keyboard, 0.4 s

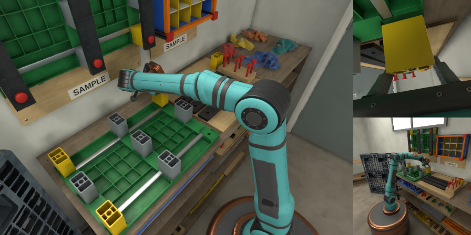R -78 665 887, 52 62 58, -74 0 67, 76. Camera 788, 0 70 72, 100 -1 0

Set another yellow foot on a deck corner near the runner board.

> f3 x7
